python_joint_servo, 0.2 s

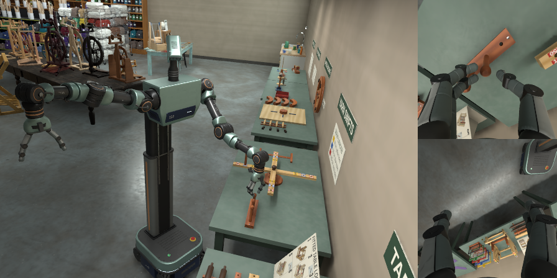R joints -15 113 24 -66 104 30, 263 -812 595, 0 0 -100, 0 100 0, 126, tips 0 -75 146, 12 74 147, -12 74 147. L joints 42 -8 46 -5 -88 -100, 621 160 138, 0 0 -100, 26 96 0, 32, tips 0 25 145, 12 -24 146, -12 -24 147. Torso joints 881. Base. Camera 1410 -1097 1170, -62 65 -43, 71 71 5
right.servo_j([-0.270, 1.974, 0.411, -1.150, 1.812, 0.518])
right.gripper.move(0.126)
right.move_thumb(0.000, -0.075, 0.146)
right.move_index(0.012, 0.074, 0.147)
right.move_middle(-0.012, 0.074, 0.147)
left.servo_j([0.735, -0.134, 0.795, -0.094, -1.532, -1.743])
left.gripper.move(0.032)
left.move_thumb(0.000, 0.025, 0.145)
left.move_index(0.012, -0.024, 0.146)
left.move_middle(-0.012, -0.024, 0.147)
torso.move(0.881)
base.move(0.000, 0.000, 0.000)

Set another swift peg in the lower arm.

right.servo_j([-0.269, 1.974, 0.411, -1.152, 1.812, 0.518])
left.servo_j([0.737, -0.132, 0.760, -0.092, -1.498, -1.741])
left.gripper.move(0.025)
left.move_thumb(0.000, 0.021, 0.146)
left.move_index(0.012, -0.021, 0.147)
left.move_middle(-0.012, -0.019, 0.147)
